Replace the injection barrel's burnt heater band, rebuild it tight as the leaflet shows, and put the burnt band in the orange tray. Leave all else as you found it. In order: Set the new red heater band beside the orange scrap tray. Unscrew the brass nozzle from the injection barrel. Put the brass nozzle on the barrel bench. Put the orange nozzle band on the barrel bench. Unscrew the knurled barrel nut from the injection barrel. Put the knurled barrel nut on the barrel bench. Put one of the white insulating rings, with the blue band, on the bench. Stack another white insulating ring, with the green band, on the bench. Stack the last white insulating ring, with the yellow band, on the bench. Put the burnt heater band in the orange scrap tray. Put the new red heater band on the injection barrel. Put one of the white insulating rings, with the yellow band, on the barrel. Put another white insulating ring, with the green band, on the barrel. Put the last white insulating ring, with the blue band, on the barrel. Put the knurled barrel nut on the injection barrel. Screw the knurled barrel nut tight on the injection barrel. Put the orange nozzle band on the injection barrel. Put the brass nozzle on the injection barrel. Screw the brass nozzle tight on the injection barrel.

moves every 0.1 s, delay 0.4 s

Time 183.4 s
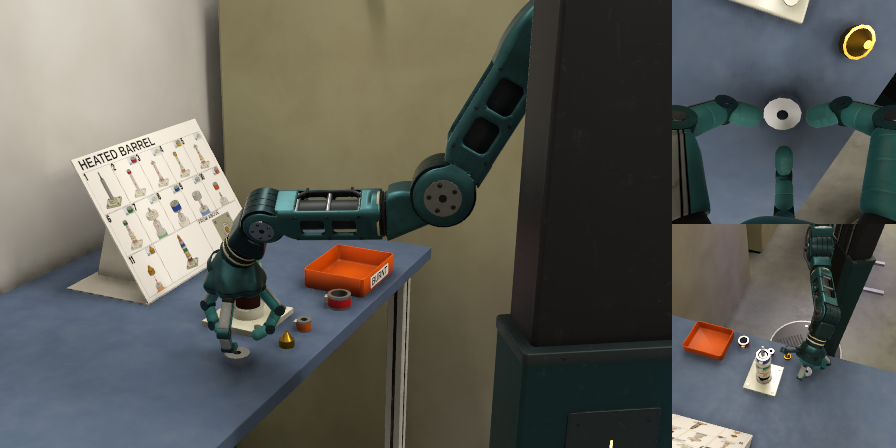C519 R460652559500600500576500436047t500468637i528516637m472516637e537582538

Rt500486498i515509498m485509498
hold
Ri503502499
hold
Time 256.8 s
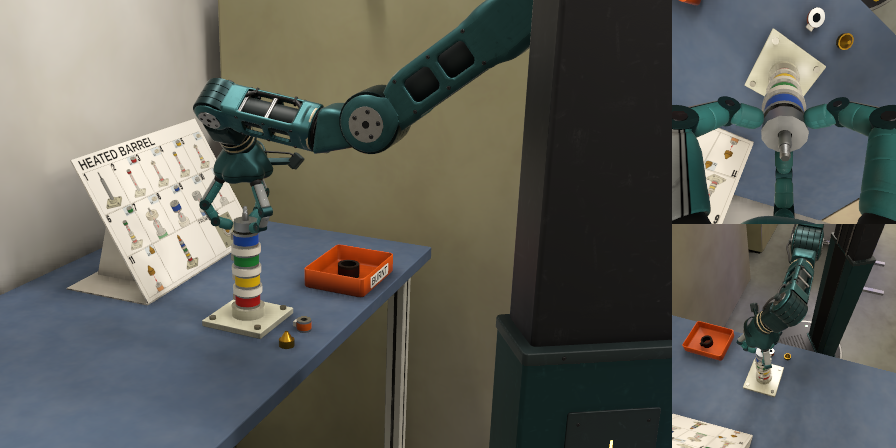C519 R460618598500600500470500405042t500470635i525514635m475514636e516563557

R501500501500460501500
R500499501500482501500
hold
hold
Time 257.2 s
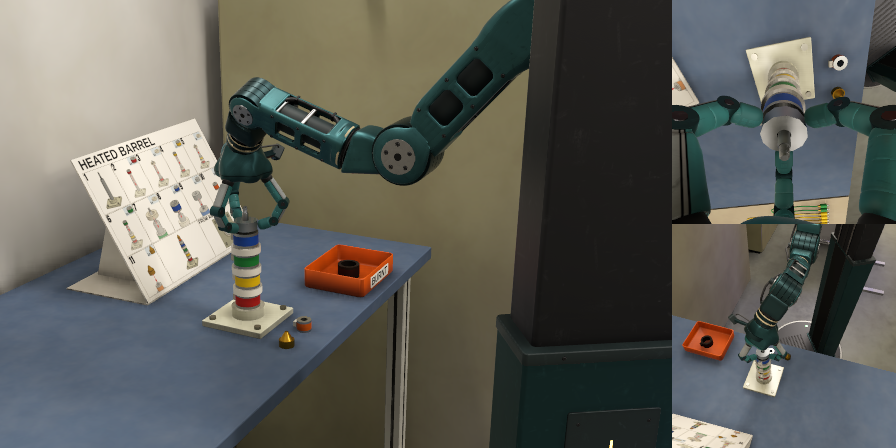C519 R460617598501600500551499414044t500470636i526515636m474515636e527573555

R500500499500501500500t500502500i499499500m501499500
R501500500500503500500t500506500i496498500m504498500
R501500500500505500500
R500500500500509500500t500504500i501500500m504498500
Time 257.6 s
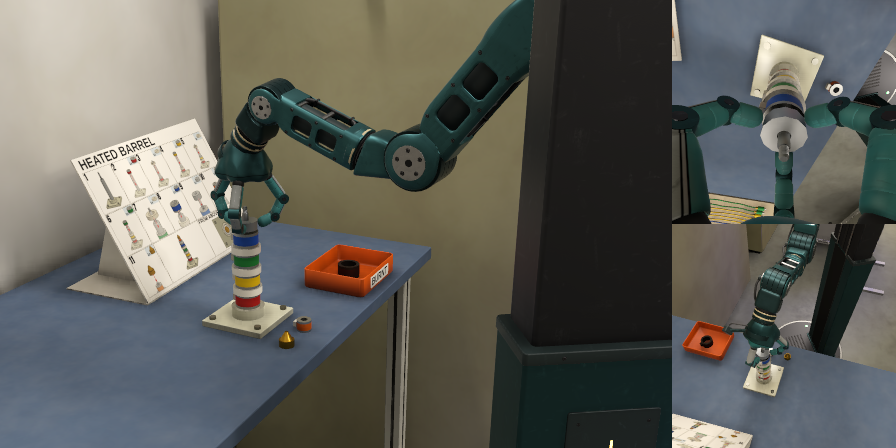C519 R460617599500600500578500437044t500470636i526515636m474515636e531575557

R500501499499527499500t500500499i498499498m502499499
R500501499499546499500t500503498i493496496m506497497
R500501500500557500500t500505497i491495496m507496496
R499500500501559500500t500506497i492495496m508496496
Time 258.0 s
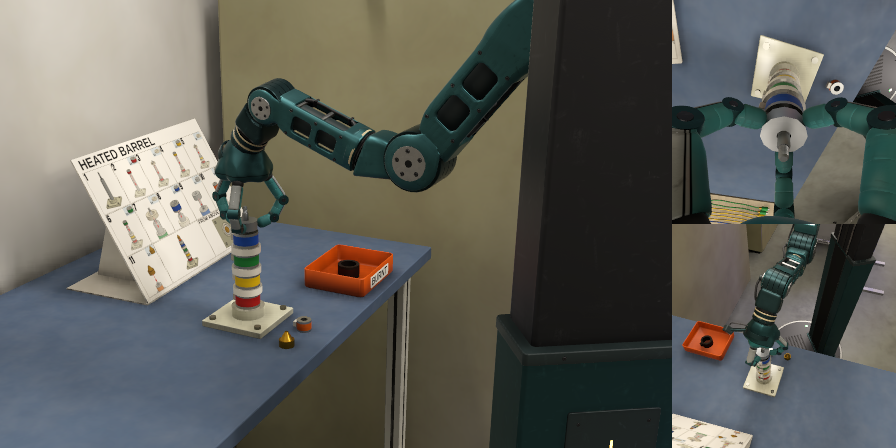C519 R460617599499600500575501434038t500474637i524514637m476514636e531575556

R499500500501559500500i491495495m508495495
R500500500500559499500t500507496i490494495m509495494
R500500501500557500500
R499500501500554500500i491494495
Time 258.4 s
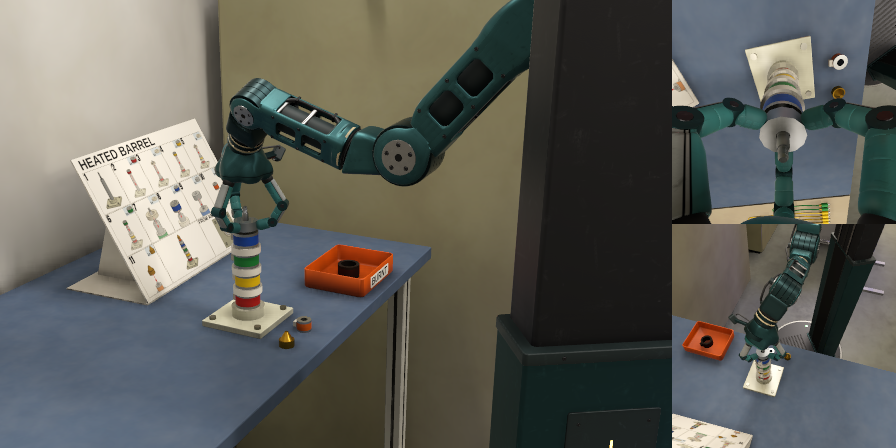C519 R460618598500600499530499405036t500474636i523513635m478513636e525571555

R500499501500537500500
R500499501500516500500
hold
R501499501500500500500t500506497i492495496m508495496
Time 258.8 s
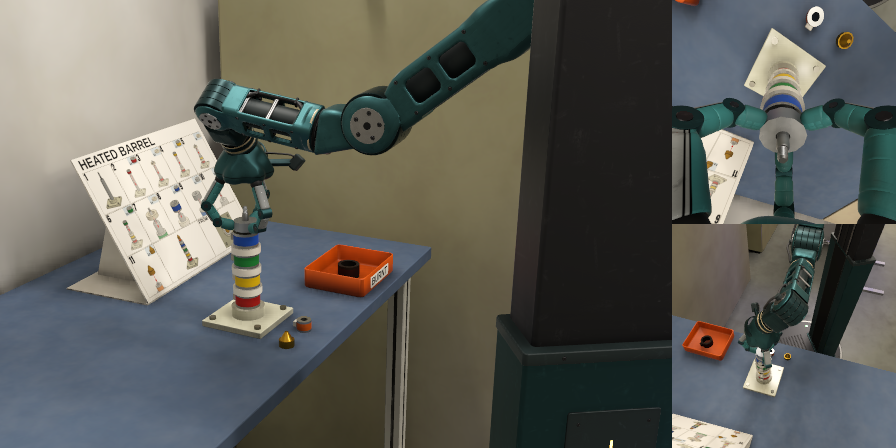C519 R460618598500600500451500413035t500474636i522513635m478513635e513559558

Ri493495496m507495496
R501499501500499500500t500502499i497498499m503498499
R501499501500498500500t500499500i501500500m500500499
R501500500500496500500m499501500
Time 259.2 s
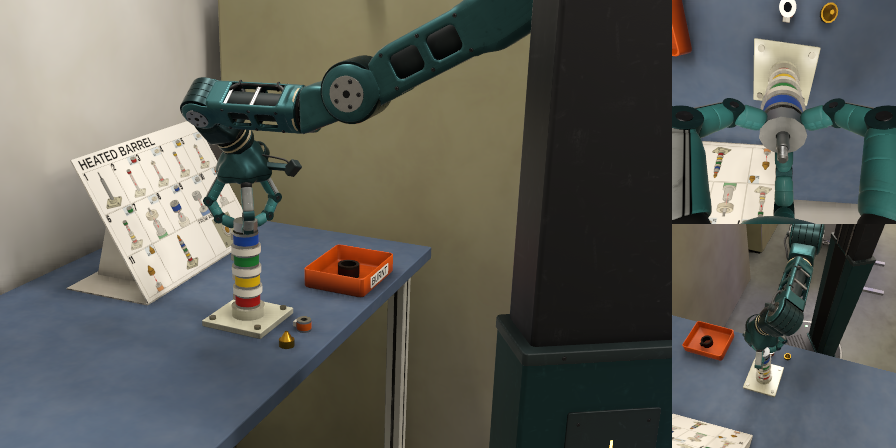C519 R460618598500600500425500434035t500474636i522513635m478513635e507550561

R500500500500493500500t500498500i501501500m498501500
R500500500499476500500t500498500i501501500m498501500
R500500500499457500500
R501501500500444500500i501500499
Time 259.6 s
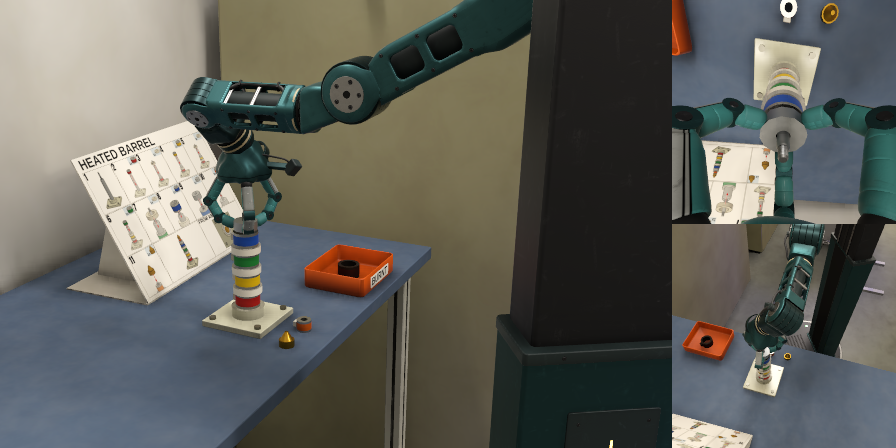C519 R460618598500600500426500433037t500473636i523513636m477513636e508550561

R501500499500441501500
R501500500500441501500t500499500i501500500
R501500500500441501500
R501500501501441500500m499500500
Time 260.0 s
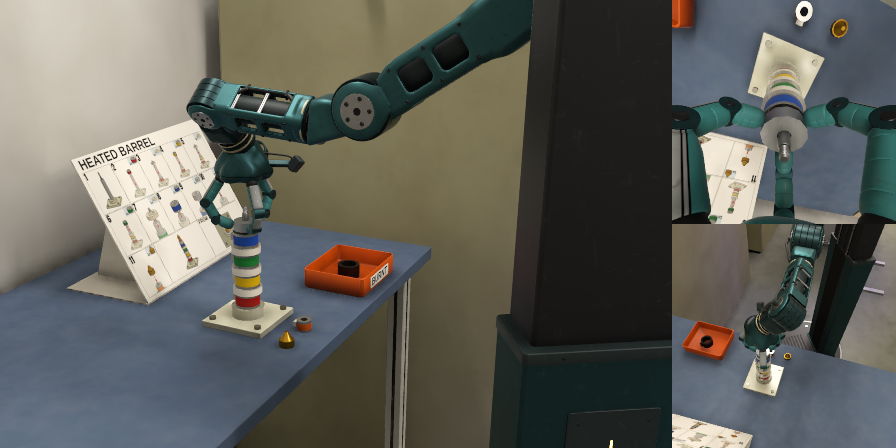C519 R460618598500600499451500413041t500471636i525514636m475514636e513558558

R501500501501443500500
R500500501500460501500
R500500501500482501500i501500501
hold
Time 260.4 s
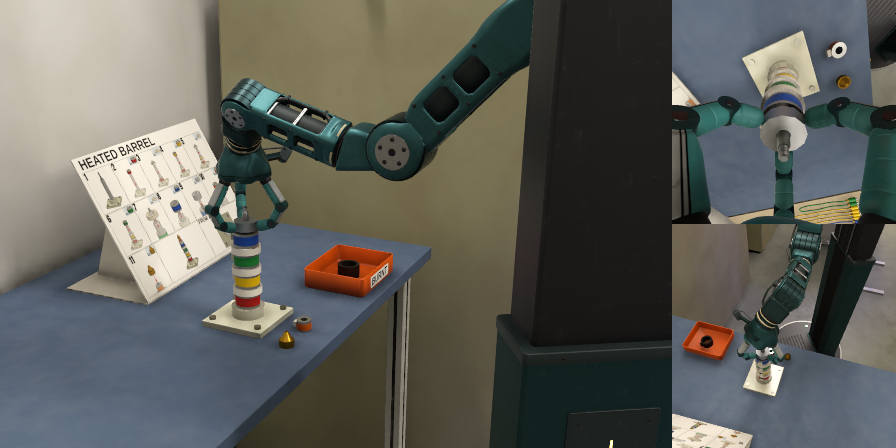C519 R460618598500600499532499405043t500470636i526515636m475515636e525571555

hold
R500500499499502500500t500502500i499499500m501499500
R500500500499503500500t500505501i496497500m504498501
R500500500500505500500
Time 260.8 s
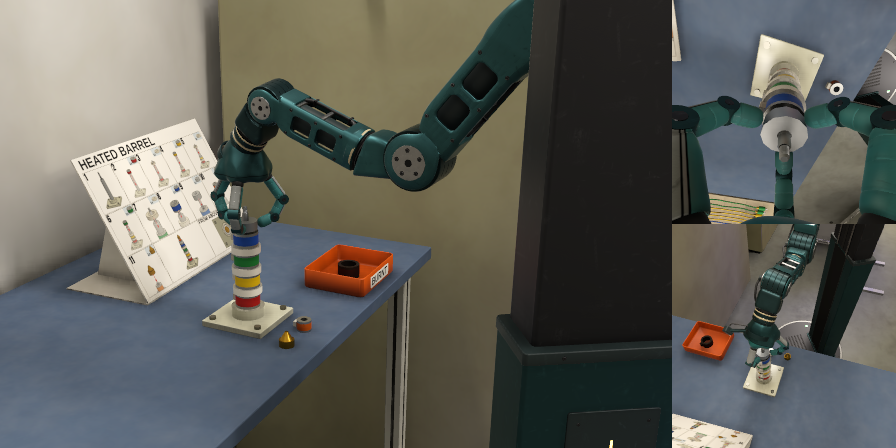C519 R460618599500600500578500437043t500470636i526515636m474515636e531575557

R501500500500509500500t500504500i499500500m504498500
R501501499500527499500t500501499i496498498m503498498
R500501499500546499500t500503497i493496496m506497496
R500500499500557500500t500505496i492495495m507496495
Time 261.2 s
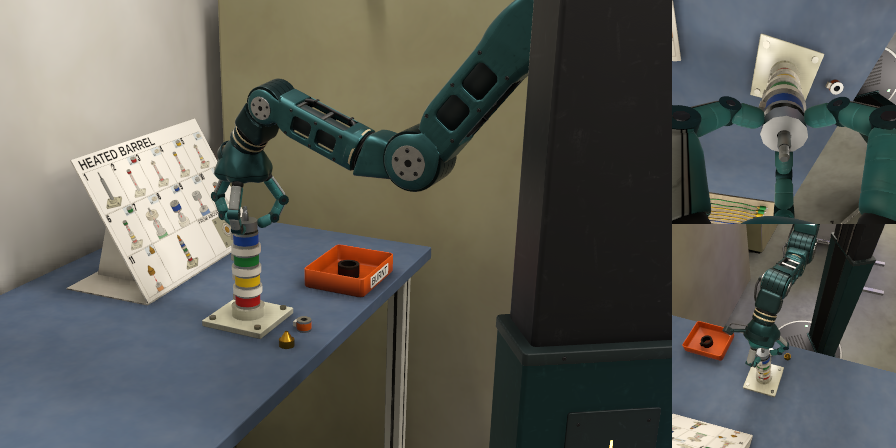C519 R460618598500600500577500436040t500472636i525514637m475514636e531575557

R499500500500559500500m507496496
R499500500500559500500t500506496i491495495m508495495
R499499500501559499500t500507497i490494495m509495495
R500499500501557499500i491494495
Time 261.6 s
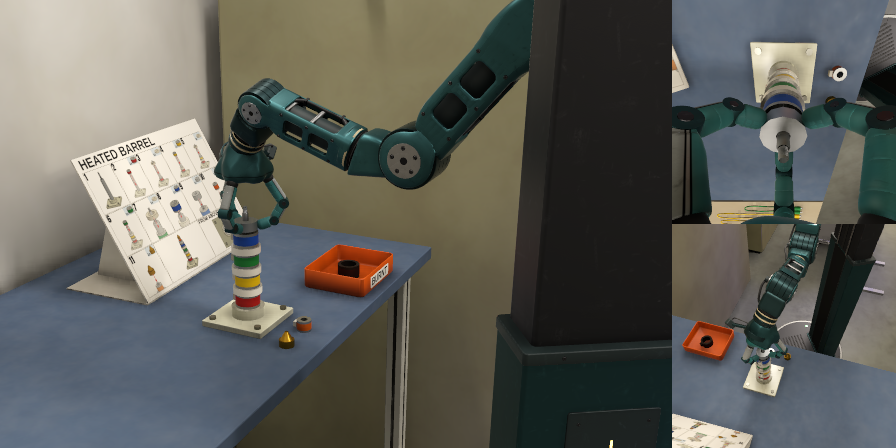C519 R460618598500600499549499413036t500473636i523513636m477513636e527573555

R499499501500554499500
R500499501500537500500
R500499501500516500500
hold
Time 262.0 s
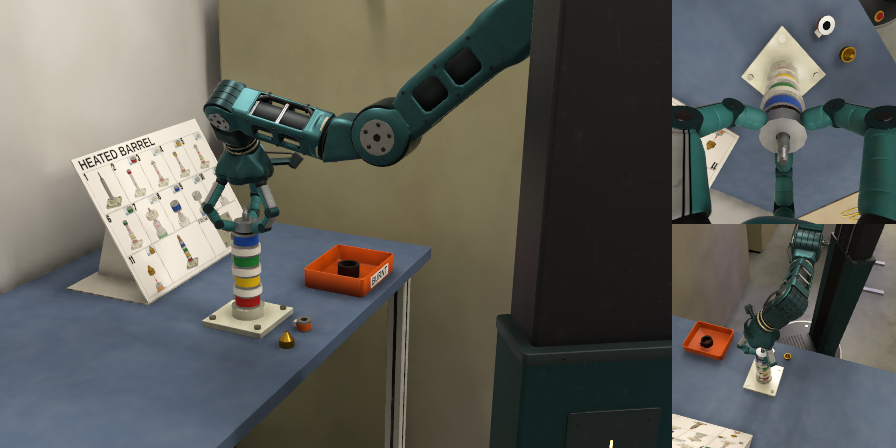C519 R460618598499600500469499405035t500474635i522513635m478513635e516563557

Rt500505498i494496497m506496497
Rt500504498i495497498m505497498
Rt500502499i498498499m502499499
R500499500500498500500t500499500i500500499m500500499
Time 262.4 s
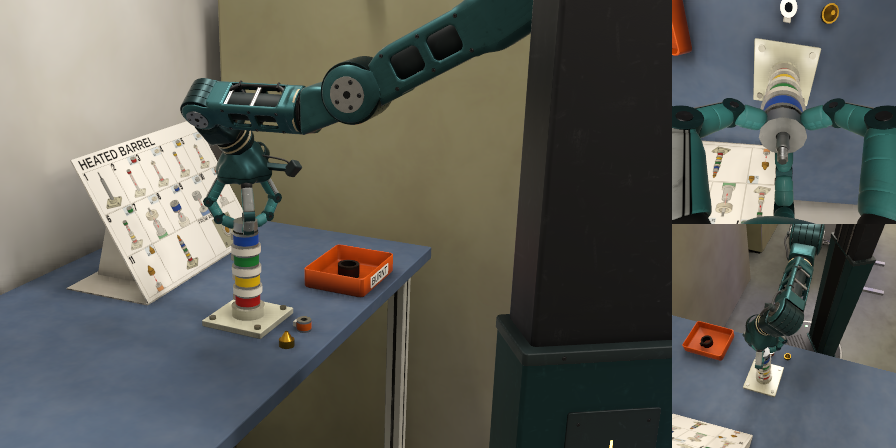C519 R460618598500600500425500433035t500474636i522513636m478513635e507550561

R500499500500496500500i501500500m499501500
R501500500500493500500t500498500i501501500m499501500
R500500500500477500500t500498500i501501500m498501500
R500500500499457500500
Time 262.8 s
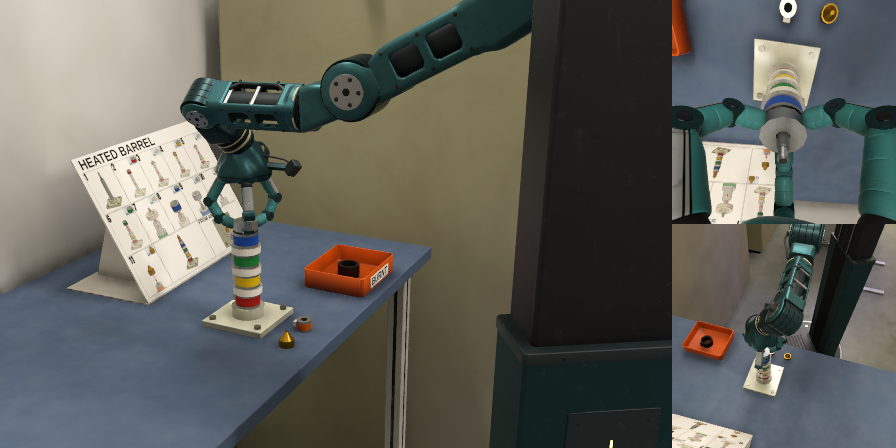C519 R460618598500600500426500433036t500473636i523513636m477513636e507550561

R501500499500444500500i501500499
R502500500500441501500
R502501500500441500500t500499500i501500500
R501500501500441500500m499500500
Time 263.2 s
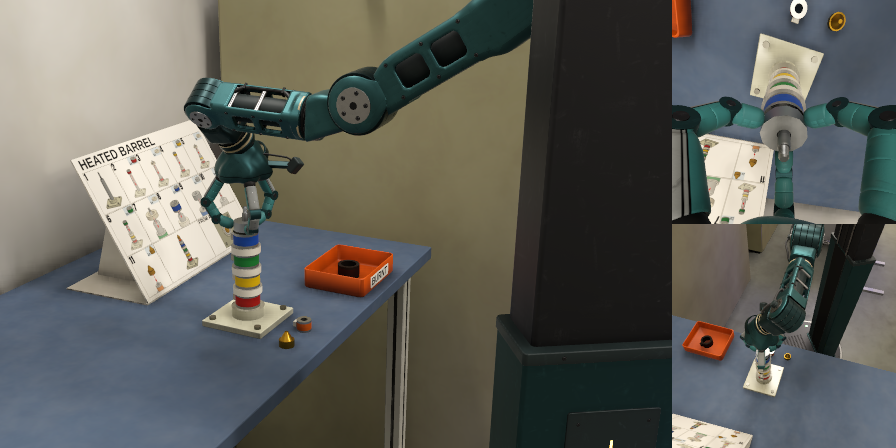C519 R460618598500600500443500418041t500471636i525514636m476514636e510554560

R500500500500441500500
R500500500500443501500
R501500501501460501500
R501500501
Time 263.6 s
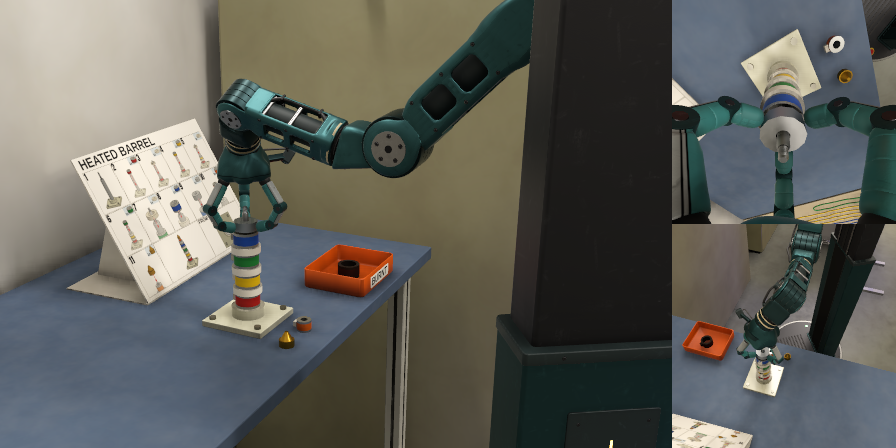C519 R460618598501600499522499402043t500470636i526515636m475515636e522569555

hold
R500500500499500500500
hold
hold
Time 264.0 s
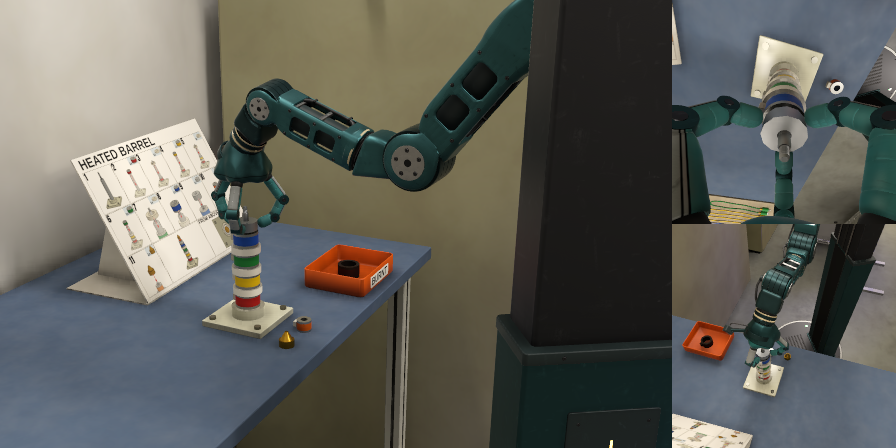C519 R460618598500600501577500437043t500470636i526515636m474515636e530574556

R500500500500501500500t500502500i499499500m501499500
R500500500500503500500t500506500i496498500m504498500
R500500500500505500500
R500500500500509500500i496498500m504498500
